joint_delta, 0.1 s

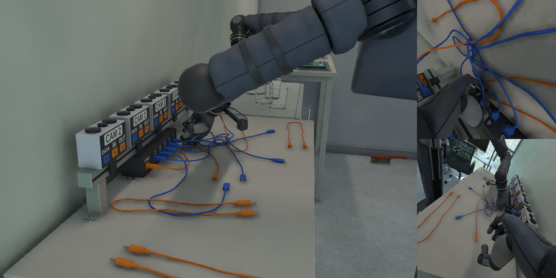R joints 80 34 -83 41 120 -99 -93, 586 -284 144, -17 -3 -98, -26 97 1, 15, tips 17 26 106, 17 69 108, 7 44 74, -10 40 66, -21 39 59. L joints 59 24 -88 94 20 -70 -13, 584 89 18, 57 58 -58, -34 81 49, 0, tips 18 -41 104, 22 -51 106, 6 -45 63, -10 -43 56, -22 -42 51. Torso joints 725. Base. Camera -99 980 397, 52 -79 -31, -83 -55 1

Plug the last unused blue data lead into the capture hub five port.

R500500500499500500499501t500499501i500500500m500500500r500500500l500500500 L500498500500500499500500t501500499i499499498m500502505r500501504l500502503 B500500500
